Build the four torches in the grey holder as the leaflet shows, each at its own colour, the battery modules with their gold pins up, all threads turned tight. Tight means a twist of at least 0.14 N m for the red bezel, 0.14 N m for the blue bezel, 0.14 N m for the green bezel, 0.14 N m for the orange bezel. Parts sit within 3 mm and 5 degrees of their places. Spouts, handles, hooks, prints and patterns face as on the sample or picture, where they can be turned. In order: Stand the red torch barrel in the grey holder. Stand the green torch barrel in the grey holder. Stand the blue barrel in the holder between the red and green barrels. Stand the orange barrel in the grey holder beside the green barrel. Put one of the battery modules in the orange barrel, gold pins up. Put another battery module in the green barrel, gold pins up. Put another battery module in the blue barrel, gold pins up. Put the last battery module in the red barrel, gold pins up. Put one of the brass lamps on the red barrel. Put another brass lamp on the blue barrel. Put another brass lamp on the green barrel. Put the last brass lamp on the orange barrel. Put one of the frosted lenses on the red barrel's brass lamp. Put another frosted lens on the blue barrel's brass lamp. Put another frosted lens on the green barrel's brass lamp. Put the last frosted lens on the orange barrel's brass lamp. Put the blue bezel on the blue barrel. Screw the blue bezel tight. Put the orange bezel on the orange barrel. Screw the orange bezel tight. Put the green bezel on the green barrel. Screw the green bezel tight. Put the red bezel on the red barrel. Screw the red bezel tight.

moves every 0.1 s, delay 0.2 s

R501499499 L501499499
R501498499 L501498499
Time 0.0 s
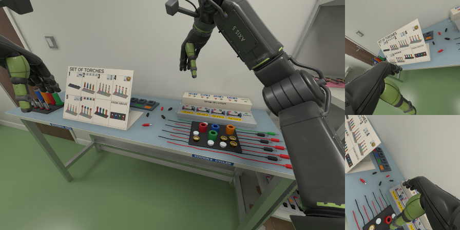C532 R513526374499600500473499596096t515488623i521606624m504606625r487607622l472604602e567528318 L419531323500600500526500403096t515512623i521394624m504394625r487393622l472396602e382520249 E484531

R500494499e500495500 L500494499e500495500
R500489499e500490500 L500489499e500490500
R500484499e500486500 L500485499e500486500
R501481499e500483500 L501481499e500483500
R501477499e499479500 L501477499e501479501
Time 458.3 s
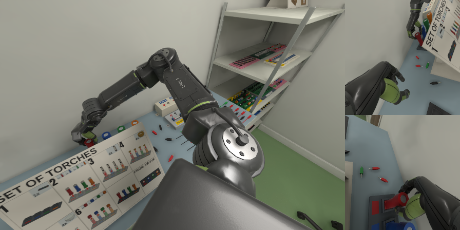C544 R404623333500600500400500507031t515524624i524570625m506570624r490540565l478539558e495543353 L360597258500600500497500400013t515473624i515434625m507456574r490460566l479461560e390547166 E441544

R502499499501539500500t502516496i499489498m500492498r500500497l500500498
R502499500501548501500t503515496i499490498l500500498
R502499500501551501500t502512498i499492499m499494499r500500497l500500498e466504483
R501499499501552500500l500501498
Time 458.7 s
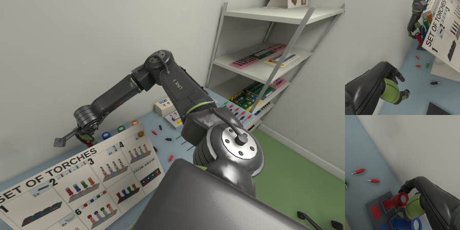C544 R404623333501600500414501551029t514525624i524569625m507569625r491540561l479540555e492545351 L360597258500600500497500400013t515473624i515434625m507456574r490460566l479461560e390547166 E441544

R501499498501551500500m500495498r499501497l500501498
R501500498501551500500t502509498i499495499m500497499l500501498
R501500499501552500500t502507499i499496499m500498499
R501499499500552500500t502505499i499497499m500499500r500502499
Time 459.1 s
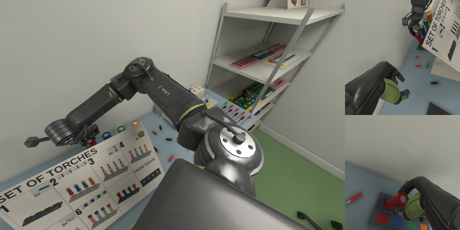C544 R404623333499600500474500597030t514524624i524569626m506569625r490541558l479541552e477547343 L360597258500600500497500400013t515473624i515434625m507456574r490460566l479461560e390547166 E441544

R501499499500551500500t502504499r500501501l500500501
R501500499500549500500t502503499i499498499m500500499r500500502l500499502
R502500499500541500500t502504499i499497499m500499499r500499503l501499503
R502499500500530500500t502507499i499495499m500497499
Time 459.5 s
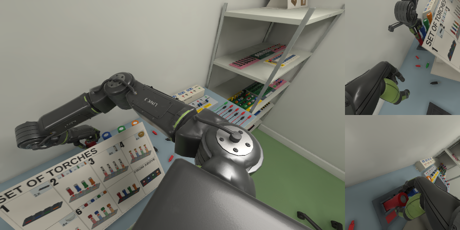C544 R404624332500600500551500586031t515523624i524570626m506570625r490542558l478541552e464554332 L360597258500600500497500400013t515473624i515434625m507456574r490460566l479461560e390547166 E441544

R502499500501516500500t502512498i499492499m500495499r500501500l501500500
R502499500501505500500t503519496i499489498m500492498r500501498l500501498
Rt502518496
Rt502515497i499490498r500501498l500501498
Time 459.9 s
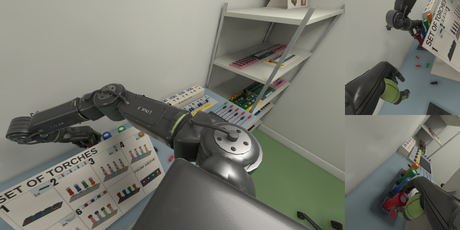C544 R404624332500600501579500561030t515524624i524570626m506569625r490542560l479540554e458558324 L360597258500600500497500400013t515473624i515434625m507456574r490460566l479461560e390547166 E441544

Rt501511497i498492498m500495498r500501498
Rt501507499i499495499m500497500
R502499501t501504499i499496499m500499500
R502499502r500499502l500499501
Ri499496499l500499502
Rr500499503l501499502
